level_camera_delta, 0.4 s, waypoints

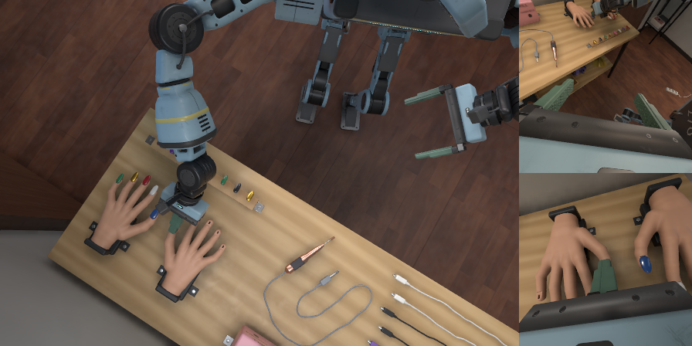R -221 1020 17, -38 69 -61, -85 -1 52, 0. L 343 800 227, -74 66 -9, -15 -4 99, 110. Camera 1069, 0 99 16, 100 0 0

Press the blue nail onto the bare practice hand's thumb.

R500518502502500499500 L499501498500500500500
